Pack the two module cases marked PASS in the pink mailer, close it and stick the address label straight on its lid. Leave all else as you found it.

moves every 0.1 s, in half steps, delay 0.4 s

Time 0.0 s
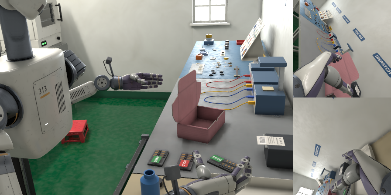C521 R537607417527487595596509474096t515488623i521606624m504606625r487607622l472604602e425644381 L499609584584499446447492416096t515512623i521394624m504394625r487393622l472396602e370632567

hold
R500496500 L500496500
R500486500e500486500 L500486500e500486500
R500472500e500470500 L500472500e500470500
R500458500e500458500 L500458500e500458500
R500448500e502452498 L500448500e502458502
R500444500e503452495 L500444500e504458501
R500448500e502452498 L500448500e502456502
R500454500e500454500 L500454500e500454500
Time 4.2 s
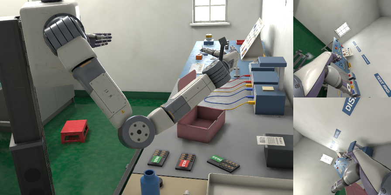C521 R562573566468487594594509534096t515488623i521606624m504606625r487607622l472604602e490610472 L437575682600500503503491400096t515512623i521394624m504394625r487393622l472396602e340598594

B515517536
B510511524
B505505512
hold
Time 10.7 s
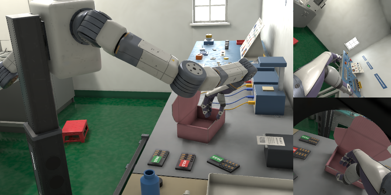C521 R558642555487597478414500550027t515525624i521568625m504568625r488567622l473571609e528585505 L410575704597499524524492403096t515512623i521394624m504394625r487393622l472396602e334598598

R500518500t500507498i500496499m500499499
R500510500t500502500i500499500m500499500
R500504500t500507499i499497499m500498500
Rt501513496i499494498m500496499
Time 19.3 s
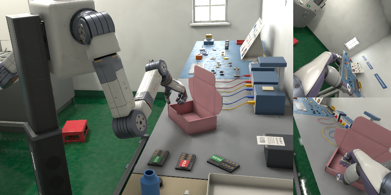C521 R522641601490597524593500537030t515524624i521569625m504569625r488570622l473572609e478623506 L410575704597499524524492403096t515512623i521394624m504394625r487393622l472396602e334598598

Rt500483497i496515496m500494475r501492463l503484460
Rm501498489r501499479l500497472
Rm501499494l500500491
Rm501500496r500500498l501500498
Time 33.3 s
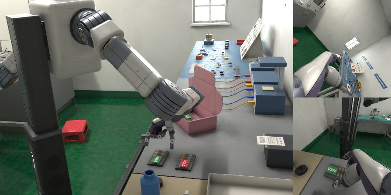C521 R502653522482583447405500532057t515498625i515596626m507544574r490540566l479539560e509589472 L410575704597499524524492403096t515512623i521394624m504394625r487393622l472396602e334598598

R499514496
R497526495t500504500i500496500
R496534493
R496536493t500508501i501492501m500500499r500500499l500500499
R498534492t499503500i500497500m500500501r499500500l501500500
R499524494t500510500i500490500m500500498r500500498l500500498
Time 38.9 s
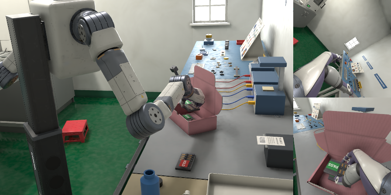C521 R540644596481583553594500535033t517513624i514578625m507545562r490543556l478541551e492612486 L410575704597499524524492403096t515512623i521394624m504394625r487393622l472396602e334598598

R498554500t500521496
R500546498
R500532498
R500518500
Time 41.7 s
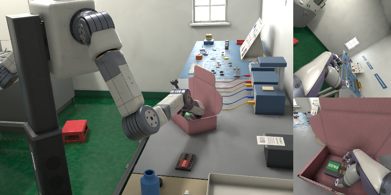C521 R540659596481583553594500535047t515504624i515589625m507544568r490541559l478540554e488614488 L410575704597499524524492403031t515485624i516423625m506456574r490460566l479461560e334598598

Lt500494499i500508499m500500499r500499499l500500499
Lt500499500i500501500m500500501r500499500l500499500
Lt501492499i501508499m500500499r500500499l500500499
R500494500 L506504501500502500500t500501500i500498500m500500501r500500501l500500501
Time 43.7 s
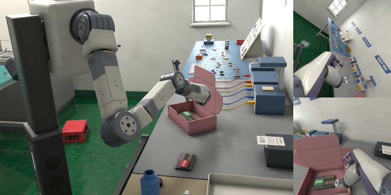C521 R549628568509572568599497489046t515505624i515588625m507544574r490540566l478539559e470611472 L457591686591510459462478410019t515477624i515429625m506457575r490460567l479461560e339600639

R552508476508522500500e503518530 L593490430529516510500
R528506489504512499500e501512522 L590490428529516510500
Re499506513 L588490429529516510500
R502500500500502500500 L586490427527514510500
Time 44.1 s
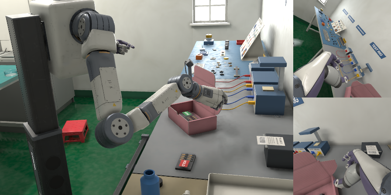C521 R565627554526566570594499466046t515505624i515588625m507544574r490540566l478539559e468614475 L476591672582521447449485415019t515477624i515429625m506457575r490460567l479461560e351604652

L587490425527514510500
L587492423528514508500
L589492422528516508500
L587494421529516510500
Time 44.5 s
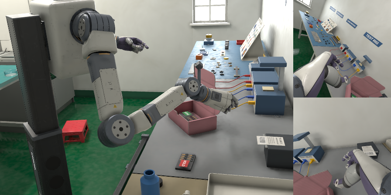C521 R570628552532564570591500458046t515505624i515588625m507544574r490540566l478539559e469616478 L496589656573540444439499420019t515477624i515429625m506457575r490460567l479461560e373611658

L587494421529516510500
L587496421529516510500
L587500421529518510500
L585504421531518511500
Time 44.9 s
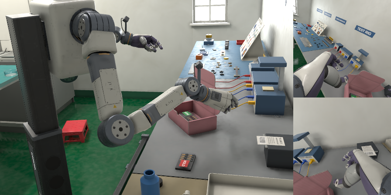C521 R570628552532564570591500458046t515505624i515588625m507544574r490540566l478539559e468616478 L511588642566553446432509427019t515477624i515429625m506457575r490460567l479461560e398614659

L584508419531518511500e609468481
L584512417531516509500e605448501
L583520422531516509500e598430517
L578524429533518511500e593432501
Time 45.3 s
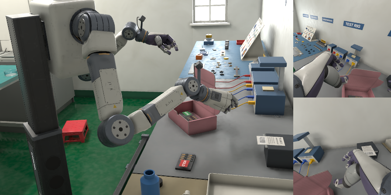C521 R570628552532564570591500458046t515505624i515588625m507544574r490540566l478539559e468616478 L530589624553570452422519440019t515477624i515429625m506457575r490460567l479461560e423611656

L573530434531518511500e583448477
L559528443525514509500e564466465
L540522460517510504500e541478472
L522512479509506502500
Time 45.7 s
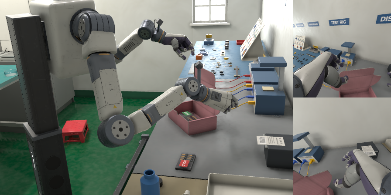C521 R570628552532564570591500458046t515505624i515588625m507544574r490540566l478539559e468616478 L547593609543583464414525455019t515477624i515429625m506457575r490460567l479461560e443599656

R498500500 L508506492504502501500
hold
L500500500500500500500
hold
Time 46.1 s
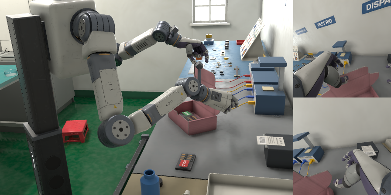C521 R570628552532564570591500458046t515505624i515588625m507544574r490540566l478539559e468616478 L556598600536589473410526466019t515477624i515429625m506457575r490460567l479461560e453593651

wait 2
Rt500511500i500488500 L500508500t500496500i500504500
Rt500512500 L500516500
Rt500511500i500489500 L500530500498500502500t500496500i500504500
Rt500509500i500495500 L502536502t500497500i500504500
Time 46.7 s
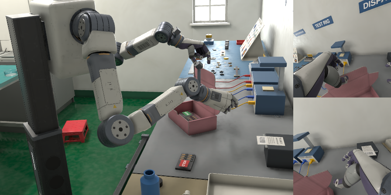C521 R570628552532564570591500458046t515505624i515588625m507544574r490540566l478539559e468616478 L556598600536590473410526466019t515477624i515429625m506457575r490460567l479461560e454593650

Rt500502500i500495500 L502534502t500497500i500504500
Rt500502500i500497500 L500522500t500497500i500504500
Ri500497500 L500512498t500501500i500501500r500500499
Rt501508499i501491499m500500499r500500499l501501499 L500504500t500493498i501508498m500500499r500500498l500500499
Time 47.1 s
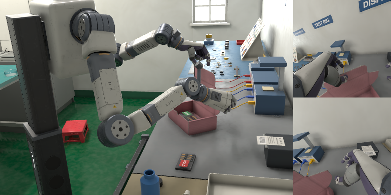C521 R570628552532564570591500458028t515517624i515576626m507544574r490540566l478539559e468616478 L556602600535590473409525466014t515473624i515433625m506457575r490460567l479461560e452595650

Rt500503499i500497499m500500501r499500500l501500500 L500500500t500498500i500501500m500500499r500500499
Rt500501500i500502500r500500501 Lt500492498i501508498r500500499
Rr500500501l500500501 Lt502484495i503515494m500500497r500500497l501500497
Lt500499501i500502501m500500501r500500501l501500500
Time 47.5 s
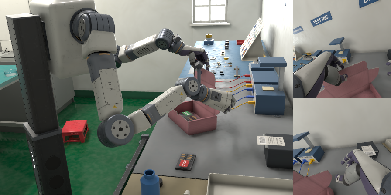C521 R570628552532564570591500458023t515520624i515572626m507544574r490540566l478539559e468616478 L556606600535590473409525466010t515471624i515436625m506457575r490460566l479461560e451596649

Rt500499500 Lt499506503i498494503
Lt499502501i499499501m500500501r500500501l500500501
Lt501487496i502513495m500500497r500500497l500500498
Lt502480493i503519492r500500497
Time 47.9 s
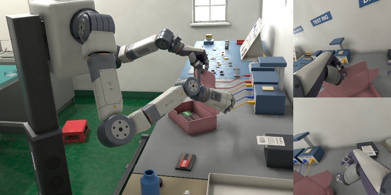C521 R570628552532564570591500458021t515522624i515572625m507544575r490540566l479539559e468616478 L556606600535590473409525466000t516461622i517447622m506457572r490460564l479461558e451596649

Lt500502501i500497501m500500501r500500501l500500501
Lt500498500i500501500m500500501r500500502l500500501
Lt501490497i502509497m500500498r500499499l500499499
Lt502484494i503515494r500500497l501500497
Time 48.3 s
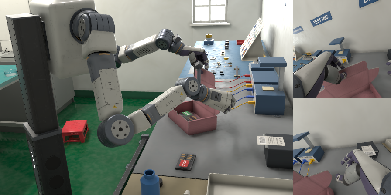C521 R570628552532564570591500458022t515521624i515572625m507544575r490540566l479539560e468616478 L556606600535590473409525466000t515461623i517447623m506457572r490460564l479461558e451596649

Lm500500497r500500497l501499497
Lt501485494i502515493m500500497r500500497l501499498
L498502498502500498500m500500497r500500497l500499498
L491504498504500491500m500500497l500500498
L485508495507500484500m500500497r500499497l500500498
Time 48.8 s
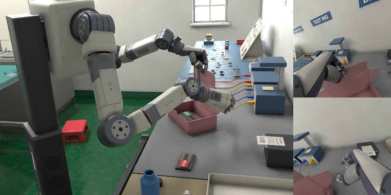C521 R570628552532564570591500458022t515521624i515572625m507544575r490540566l479539560e468616478 L556606600535590473409525466000t516460623i518447624m506457570r490460562l479460556e451596649

L480510492509500477500
L475510491512500471500m500500497r500499498l500499498
L473512492512500464500e449540501
L473514492514500464500i503516493m500499498r499499498
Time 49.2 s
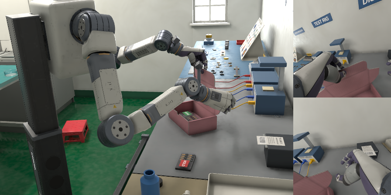C521 R570628552532564570591500458022t515521624i515572625m507544575r490540566l479539560e468616478 L554606599542588476412533467000t516459623i517447624m507456566r490459558l479460553e449599650

L473516490514500464500
L473518490514500462500
L473522492514500462500
L475524491514500462500
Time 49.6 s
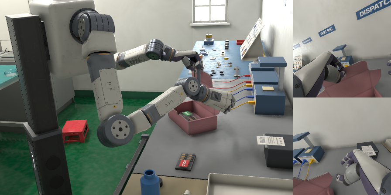C521 R570628552532564570591500458022t515521624i515572625m507544575r490540566l479539560e468616478 L550607598561577483422556471000t516459623i516446624m507456563r490458556l478459552e440606650

L478526493514500464500t500488496i503518492r500499500e439540465
L478528493514500464500e444536461
L480532494514498464500e448530463
L482538494514498464500t499491496i503519492
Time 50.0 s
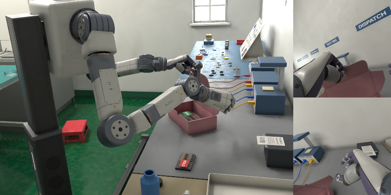C521 R570628552532564570591500458022t515521624i515572625m507544575r490540566l479539560e468616478 L545608596580559489440577477000t516457622i516444625m507455563r490458556l478459551e427615644

L485542495515500466500
L487546495515500466500
L493548495513502466500t498496498
L495550497512502471500
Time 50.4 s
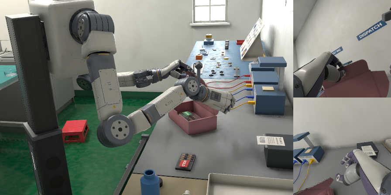C521 R570628552532564570591500458022t515521624i515572625m507544575r490540566l479539560e468616478 L541611594592538495462591485000t517455621i518442625m507455563r490457556l478459551e418621638

L498544498511502477500
L500534498507500486500t498493498i501522490
L500522498505500493500t499491497
Lt500489496i501519491
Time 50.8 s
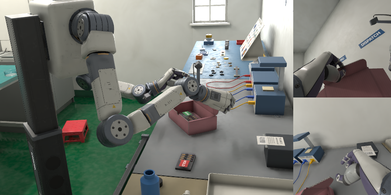C521 R570628552532564570591500458022t515521624i515572625m507544575r490540566l479539560e468616478 L539618594599516496483598493000t517457622i519444625m507455563r490457556l478459551e421619640

hold
hold
hold
Lt501491497i502514494
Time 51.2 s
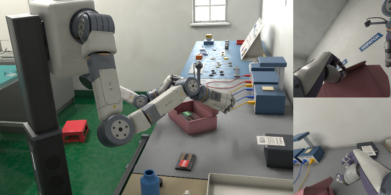C521 R570628552532564570591500458022t515521624i515572625m507544575r490540566l479539560e468616478 L538620593599511497489599496000t516459623i519446625m507455563r490457556l478459551e423619640

Lt501497499i501505498
Lt500501500i500499500
Lt500503500i500497500
Lt500506500i500496499
Lt500516501i499486499m500499503r500501502l500501502
Lt500516501i499486499m500501504r500502506l500502505
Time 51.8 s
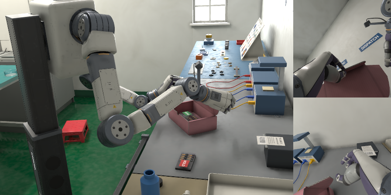C521 R570628552532564570591500458022t515521624i515572625m507544575r490540566l479539560e468616478 L538621593599511497489599496000t515459623i517444625m507455563r490457556l478459551e423619640

Li499488499m500501509r500501504l500501504
Lt500506501i500494500m500501508
Li500499500r500500502l501500502
Li500502500m500500503
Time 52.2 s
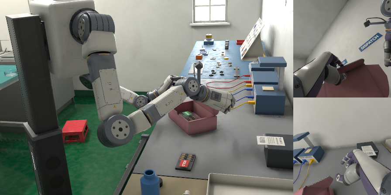C521 R570628552532564570591500458022t515521624i515572625m507544575r490540566l479539560e468616478 L538621593599511497488599496016t515472624i515428625m507455565r490459559l478460553e423619640

L500492500499500504500i499504500r500500502
L500482500496500509500i499505500r500500502l500500502
L496464499492500520500i500506500r500500502
L491448498488500527500i500506500r500500502
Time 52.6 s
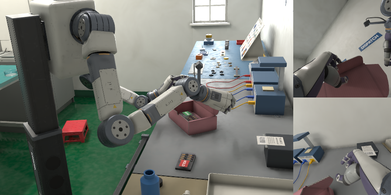C521 R570628552532564570591500458022t515521624i515572625m507544575r490540566l479539560e468616478 L539621593599512497488599496025t515478625i515421625m507456574r490459563l479460557e423619640

L481436498483498533500i501505500l501500501
L472436502477496532500r500501501
R498500502 L468446520468492530500i500501501r500501501
R498502509 L470462540459488528500i500499501
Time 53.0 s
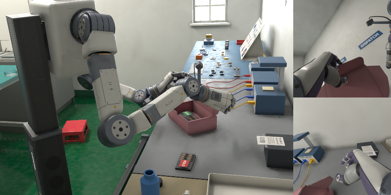C521 R570628552532564570591500458022t515521624i515572625m507544575r490540566l479539560e468616478 L538615593597524496476597491022t515478625i514426625m507457574r490459565l478460559e418620640

R496502517 L476484565453484527500i500499500
R495502522500500498500 L484504584449482528500
R494502520 L494522598452482525500
R495502515 L501534604454482523500e493494534
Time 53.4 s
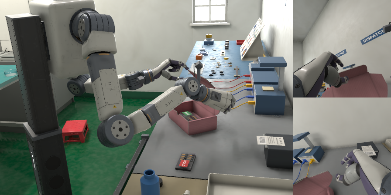C521 R570628553532564570591500458022t515521624i515572625m507544575r490540566l479539560e468616479 L531604598589545492456583465021t515478625i515428626m507457574r490460566l479461559e407625631

L508544605456484522500
L514550599456484522500
L521554594456482522500
L525560584454482523500
